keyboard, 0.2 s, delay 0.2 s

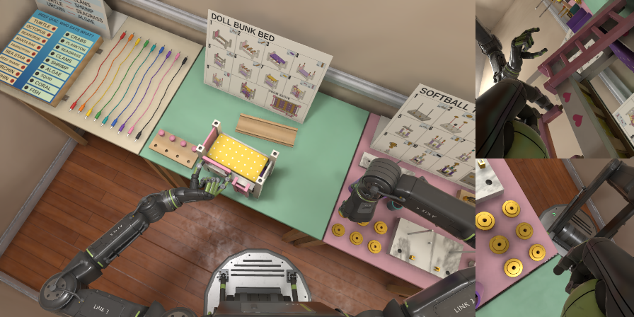R 326 875 158, 1 91 42, -2 42 -91, 40, tips 15 9 124, 15 85 126, 6 44 74, -10 40 66, -21 39 60. L -73 891 256, 49 -12 86, -87 0 49, 53, tips 15 -1 124, 15 -92 126, 6 -45 62, -11 -43 56, -22 -42 51. Base. Camera 1829, -1 95 31, 100 1 0

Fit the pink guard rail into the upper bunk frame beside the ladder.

R> x1 L> d1 f2 x15
